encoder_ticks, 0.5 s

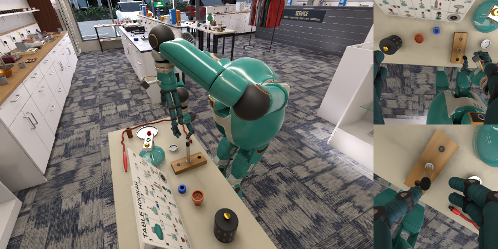R joints 123 36 -103 112 104 -60 146, 361 9 226, 1 0 -100, 63 -78 1, 34, tips 0 -26 146, 12 25 147, -12 25 146. L joints 113 59 -57 87 -71 116 -29, 463 170 493, -1 0 -100, 0 -100 0, 126, tips 0 75 145, 12 -74 147, -12 -74 147. Torso joints 463. Base. Camera 614 698 818, -30 -76 -58, -92 40 -4
3449,2454,875,3324,3229,1362,3706,34,0,-26,146,12,25,147,-12,25,146,3330,2717,1399,3043,1236,3362,1715,126,0,75,145,12,-74,147,-12,-74,147,463,0,0,2048

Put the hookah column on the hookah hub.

3444,2435,887,3361,3206,1368,3658,34,0,-27,146,12,25,147,-12,25,146,3330,2717,1400,3043,1236,3363,1716,126,0,75,145,12,-74,147,-12,-74,147,463,0,0,2048
